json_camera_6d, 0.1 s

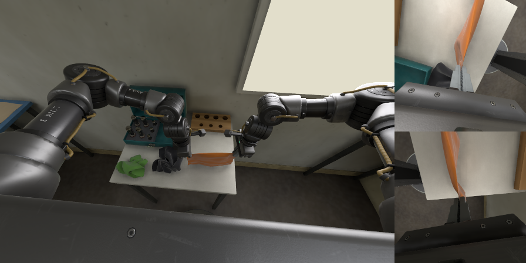R 179 103 674, -17 56 81, -3 -82 57, 2. L -38 105 673, 17 57 80, 3 81 -58, 2. Base. Head 5 55. Camera 741, 0 -57 -82
{"right": {"position": [0.179, 0.103, 0.674], "rotation": [-0.984, -0.072, -0.160, -0.032, -0.823, 0.567], "gripper": 0.002}, "left": {"position": [-0.038, 0.105, 0.673], "rotation": [0.985, -0.125, -0.121, 0.032, 0.813, -0.582], "gripper": 0.002}, "base": [0.000, 0.000, 0.000], "head": [0.086, 0.959]}

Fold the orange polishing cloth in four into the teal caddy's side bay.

{"right": {"position": [0.187, 0.087, 0.677], "rotation": [-0.967, 0.032, -0.253, -0.171, -0.820, 0.546], "gripper": 0.000}, "left": {"position": [-0.027, 0.116, 0.658], "rotation": [0.967, -0.249, -0.053, 0.171, 0.790, -0.588], "gripper": 0.000}, "base": [0.000, 0.000, 0.000], "head": [0.087, 0.959]}
